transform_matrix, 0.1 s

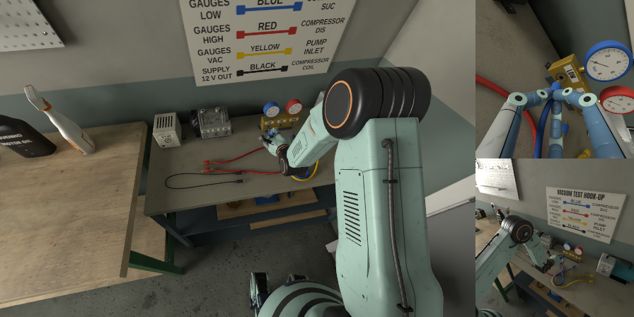R 613 90 57, 90 17 -41, 36 -82 45, 5, tips 0 -11 146, 6 2 143, -10 9 147. Base. Camera 45 214 667, 58 3 -82, 6 -100 0
matrix: 0.258 0.359 0.897 0.613 0.554 -0.816 0.167 0.090 0.792 0.453 -0.409 0.057; gripper: 0.005; thumb: 0.000 -0.011 0.146; index: 0.006 0.002 0.143; middle: -0.010 0.009 0.147
base: 0.000 0.000 0.000

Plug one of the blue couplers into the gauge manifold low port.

matrix: 0.245 0.322 0.915 0.619 0.545 -0.826 0.144 0.091 0.802 0.464 -0.377 0.058; gripper: 0.000; thumb: 0.000 0.002 0.139; index: -0.006 -0.004 0.135; middle: 0.008 -0.004 0.134
